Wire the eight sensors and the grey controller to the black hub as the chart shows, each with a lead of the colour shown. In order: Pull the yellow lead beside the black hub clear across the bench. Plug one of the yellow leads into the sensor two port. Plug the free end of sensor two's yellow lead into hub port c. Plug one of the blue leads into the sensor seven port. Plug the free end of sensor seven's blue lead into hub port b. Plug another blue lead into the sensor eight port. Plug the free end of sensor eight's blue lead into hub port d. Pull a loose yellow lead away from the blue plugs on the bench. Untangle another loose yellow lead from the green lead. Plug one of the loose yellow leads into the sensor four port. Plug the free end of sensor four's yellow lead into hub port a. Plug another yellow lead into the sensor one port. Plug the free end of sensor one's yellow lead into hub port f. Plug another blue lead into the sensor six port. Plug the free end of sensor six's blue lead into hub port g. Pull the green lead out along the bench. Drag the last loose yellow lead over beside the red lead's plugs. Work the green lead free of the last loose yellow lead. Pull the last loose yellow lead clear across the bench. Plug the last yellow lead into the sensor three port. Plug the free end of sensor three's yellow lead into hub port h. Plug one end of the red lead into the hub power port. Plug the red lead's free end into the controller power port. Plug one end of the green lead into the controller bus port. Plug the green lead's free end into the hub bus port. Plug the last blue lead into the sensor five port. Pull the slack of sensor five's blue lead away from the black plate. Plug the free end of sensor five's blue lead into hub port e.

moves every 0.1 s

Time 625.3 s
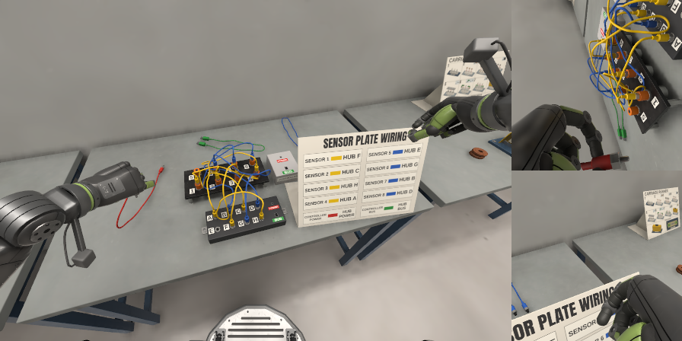C548 R588568344464588531565500576011t518529607i517566608m507544574r490540566l479539559e622579265 L421599333465566567413503451001t517465606i523444607m507455563r490457556l478458551e374591233 E500548

L532501519493501495500t503484491i498514492e498493551
L530502520492502496500t503485492
L529504521491503498500
L531507521490505502500
L535508514494505507500
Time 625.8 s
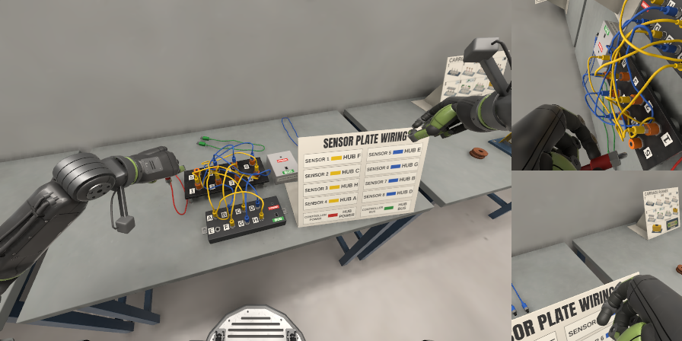C548 R588568344464588530565500576011t518529607i517566608m507544574r490540566l479539559e622578265 L438602344469577556411497455001t517466606i520443608m507455563r490457556l478458551e380594261 E500548

L540508503504503510500
L545506495510501509500
L551503492512500505500t502488494i501510494m500500499
L554502493512499503500t502493497i500506497
L554502494511498502500
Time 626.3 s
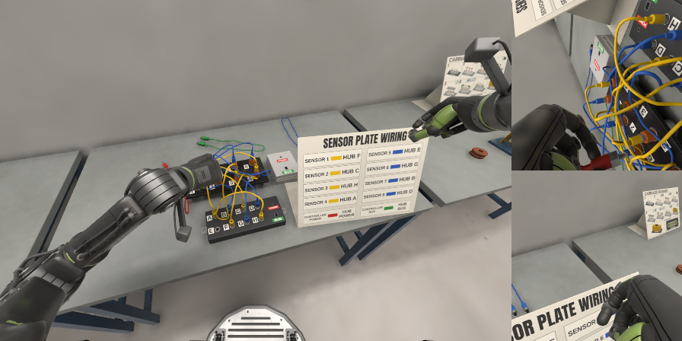C548 R588568343464588531565500576011t518529607i517566608m507544574r490540566l479539559e621578265 L463605344461563566411492455001t518466606i520443608m507455562r490457556l478458551e400606275 E500548

L554502495511499502500
L553502495511499502500
L553502495511499502500
L553502496511499502500
L551506500509499502500
